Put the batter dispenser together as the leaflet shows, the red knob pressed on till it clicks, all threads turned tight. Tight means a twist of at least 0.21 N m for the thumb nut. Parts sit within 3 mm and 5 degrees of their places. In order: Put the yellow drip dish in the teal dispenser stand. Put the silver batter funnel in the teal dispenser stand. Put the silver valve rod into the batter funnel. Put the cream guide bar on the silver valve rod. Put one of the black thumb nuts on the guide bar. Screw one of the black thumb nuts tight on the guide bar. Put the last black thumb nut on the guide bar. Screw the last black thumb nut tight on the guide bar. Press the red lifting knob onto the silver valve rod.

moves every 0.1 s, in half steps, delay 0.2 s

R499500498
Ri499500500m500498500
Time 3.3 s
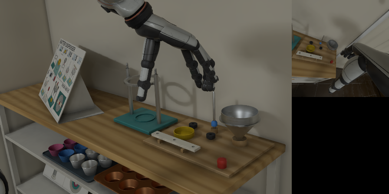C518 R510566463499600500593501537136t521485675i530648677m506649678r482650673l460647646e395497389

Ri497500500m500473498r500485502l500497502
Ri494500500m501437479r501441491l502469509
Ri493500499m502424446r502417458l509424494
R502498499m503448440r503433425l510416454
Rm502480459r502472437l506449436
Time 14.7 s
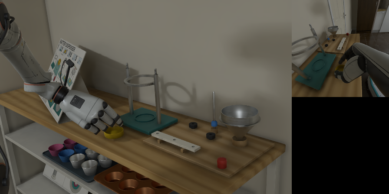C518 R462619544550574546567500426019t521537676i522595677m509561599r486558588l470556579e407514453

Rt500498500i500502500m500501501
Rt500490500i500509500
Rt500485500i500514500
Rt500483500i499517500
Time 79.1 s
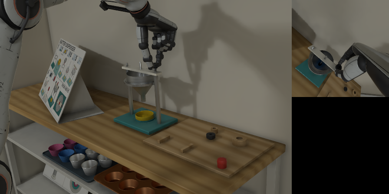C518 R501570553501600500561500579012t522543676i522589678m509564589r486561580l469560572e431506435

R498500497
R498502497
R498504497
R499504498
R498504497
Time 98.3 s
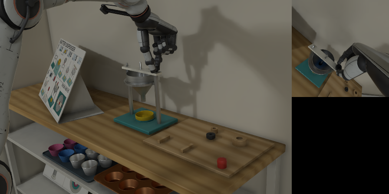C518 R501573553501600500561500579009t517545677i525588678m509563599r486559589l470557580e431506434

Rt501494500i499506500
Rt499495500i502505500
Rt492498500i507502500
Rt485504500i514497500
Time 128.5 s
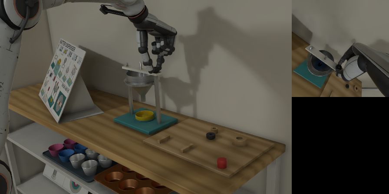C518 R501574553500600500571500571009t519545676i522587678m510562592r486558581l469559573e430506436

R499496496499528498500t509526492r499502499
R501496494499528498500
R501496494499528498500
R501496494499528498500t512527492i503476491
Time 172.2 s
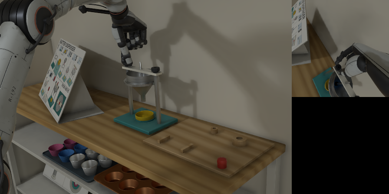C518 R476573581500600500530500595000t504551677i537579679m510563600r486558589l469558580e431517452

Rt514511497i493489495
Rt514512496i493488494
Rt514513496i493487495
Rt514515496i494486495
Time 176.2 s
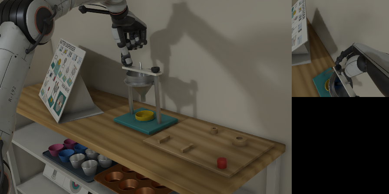C518 R476573581500600500530500595000t505550677i538579678m510563600r486558589l469558580e431517452

Rt514513496i493488495
Rt515514495i494487494
Rt514515495i494486494
Rt512517495i496485495
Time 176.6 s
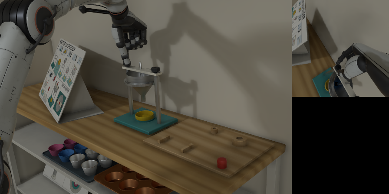C518 R476573581500600500530500595007t513545677i530585679m510563600r486558589l469558580e431517452

Ri498485495
Rt502499500i498502500
Rt501496500i500505500
Rt499496500i501504500
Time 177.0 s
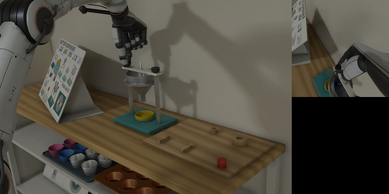C518 R476573581500600500530500595010t521543677i522587678m510563600r486558589l469558580e431517452

Rt493499500i507501500
Rt486503500i513497500
Rt483508500i516493500
Rt488509499i511491499
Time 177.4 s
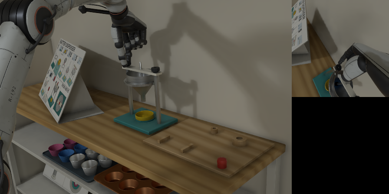C518 R476573581500600500530500595016t516540677i527591679m510563600r486558589l469558580e431517452

Rt498511499i503490499
Rt508513499i495487497
Rt512515498i492485496
Rt514510499i494489496
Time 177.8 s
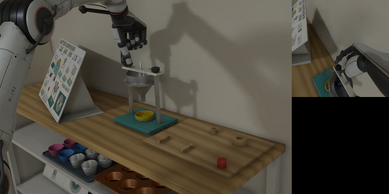C518 R476573581500600500530500595000t503550677i540580678m510563600r486558589l469558580e431517452

Ri494489496
Rt515510498i494490495
Rt515510497i493489495
Rt516512497i493489495
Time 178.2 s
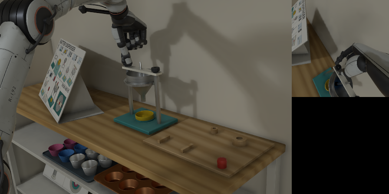C518 R476573581500600500530500595001t506549677i537581679m510563600r486558589l469558580e431517452

R499498496t516513496i493488495
R499498496t515515496i493486495
Rt514516495i494485494
Rt512518495
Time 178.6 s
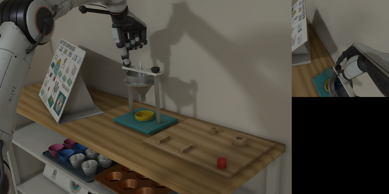C518 R476573581500600500530500595009t513544677i529586679m510563600r486558589l469558580e431517452

Rt503500499i498500499
Rt499497499i500503500
Rt498496499i501504500
Rt494498500i504502500
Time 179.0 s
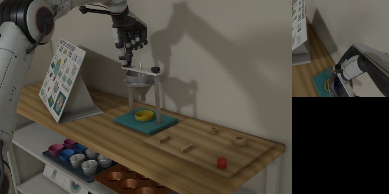C518 R476573581500600500530500595012t523542677i522589678m510563600r486558589l469558580e431517452

Rt488501500i511499500
Rt483506500i515494500
Rt485509500i514491500
Rt494510500i506491499
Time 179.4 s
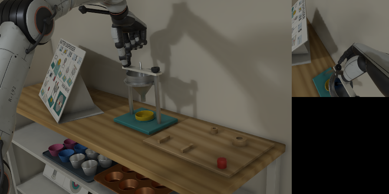C518 R476573581500600500530500595015t513540677i531590679m510563600r486558589l469558580e431517452

Rt505512499i498489497
Rt511515498i492486496
Rt514510499
hold
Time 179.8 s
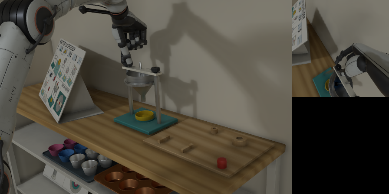C518 R476573581500600499530500595000t504551677i540580677m510563600r486558589l469558580e431517452

Rt514509499i495490496
Rt513511497i494489495
Rt514511497i493489495
Rt515513496i493488495
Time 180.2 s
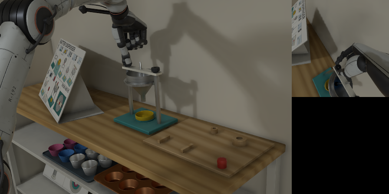C518 R476573581500600500530500595003t508548678i536582679m510563600r486558589l469558580e431517452

Rt514514496i493487495
Rt513515495i494486495
Rt512517495i496485495
Rt504500499i496501499
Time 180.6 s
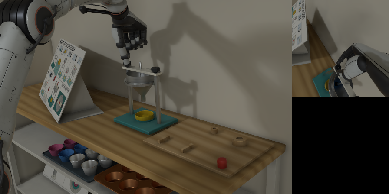C518 R476573581500600500530500595009t516544678i527586679m510563600r486558589l469558580e431517452

Rt502498499i498503499
Rt501496499i500504499
Rt499497500i503503500
Rt492500500i509500500
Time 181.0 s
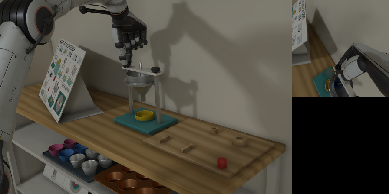C518 R476573581500600500530500595013t520542677i522589678m510563600r486558589l469558580e431517452

Rt485505500i514496500
Rt483509500i515492500
Rt489509500i509491500
Rt500511500i501490499
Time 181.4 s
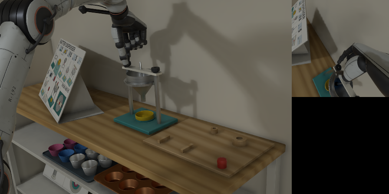C518 R476573581500600500530500595012t509542677i535588678m510563600r486558589l469558580e431517452

Rt509514499i494487497
Rt512514498i492485496
Rt514509499i494489496
Rt514509499i494489496
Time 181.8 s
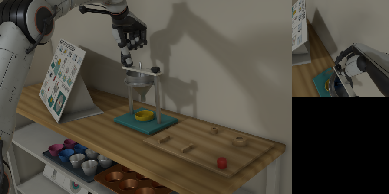C518 R476573581500600500530500595000t504551677i538580678m510563600r486558589l469558580e431517452

Rt515509498i494489495
Rt515511497i493489495
Rt516512496i493488494
Rt516513496i493487495
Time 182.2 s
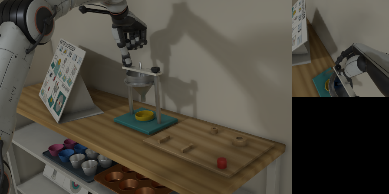C518 R476573581500600500530500595003t507548677i535582679m510563600r486558589l469558580e431517452

Rt516515495i494486494
Rt514517495i495485494
Rt511518495i498484495
Rt501499500i498501500
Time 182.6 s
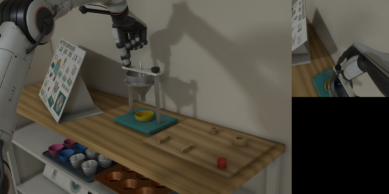C518 R476573581500600500530500595011t518543677i525587679m510563600r486558589l469558580e431517452

Rt499496500i499504500
Rt497496499i500504499
R498498497t494498499i506501499
Rt487502500i513498500
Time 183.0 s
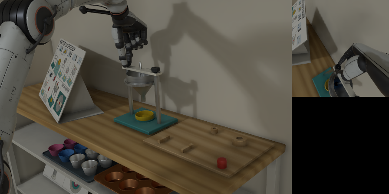C518 R476573581500600500530500595015t522541677i522590678m510563600r486558589l469558580e431517452

Rt483507500i515493500
Rt486509500i512492500
Rt496510500i504491500
Rt506513499i496488498
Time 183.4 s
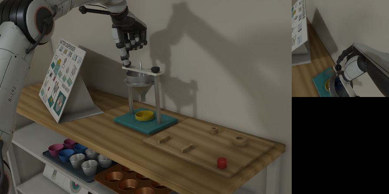C518 R476573581500600500530500595010t505544677i537586678m510563600r486558589l469558580e431517452

Rt512515498i493485496
Rt514509499i494489496
hold
Rt514509499i494490496
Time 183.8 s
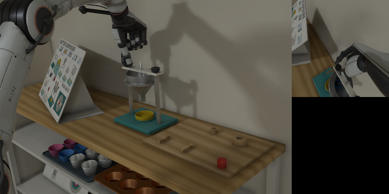C518 R476574581500600500530500595000t504552677i538580678m510563600r486558589l469558580e431517452

Rt513511497i493489495
Rt514511497i492488495
Rt515512496i493487495
Rt514514495i494486494
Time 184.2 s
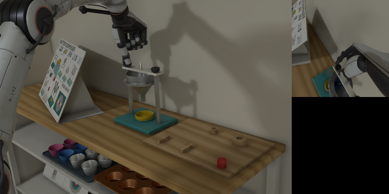C518 R476573581500600500530500595004t510548677i534583679m510563600r486558589l469558580e431517452

Rt513516495i495485494
Rt511517495
Rt504500500i497501500
Rt502497500i499503500
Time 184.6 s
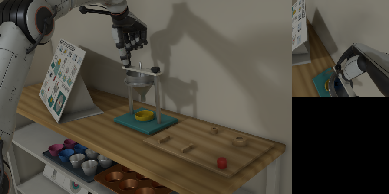C518 R476574581500600500530500595010t519544677i524587679m510563600r486558589l469558580e431517452

Rt501496500i499504500
Rt497497499i503502499
Rt490500499i510500499
Rt484505500i515495500
